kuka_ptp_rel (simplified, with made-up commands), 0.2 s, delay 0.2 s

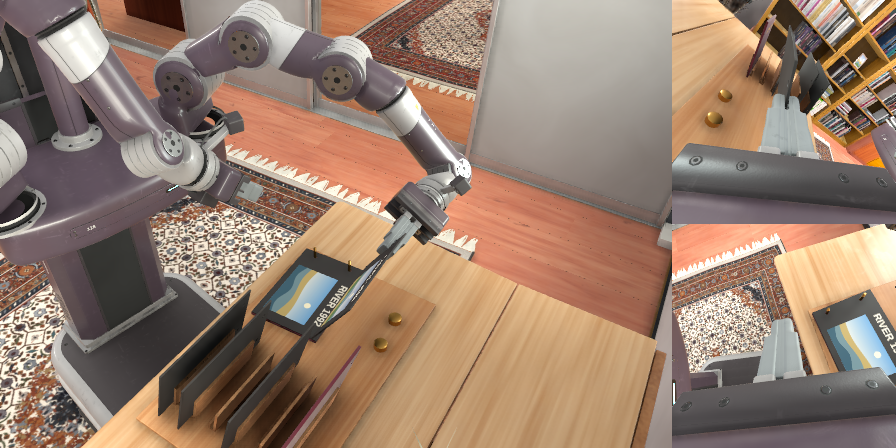R joints -32 11 18 125 91 37 39, 303 124 164, -2 71 -71, 100 2 0, 0. L joints 30 56 36 46 -109 -99 -110, 526 217 117, 16 -98 -9, -83 -19 52, 2. Torso joints 493. Base. Camera 922 -336 741, -52 56 -65, 73 69 1

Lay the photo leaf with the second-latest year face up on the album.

R: GRIP(0.3)
L: PTP_REL {A1 0.99, A2 -1.13, A3 1.00, A4 2.93, A5 -1.36, A6 0.45, A7 5.32}
L: GRIP(0.0)
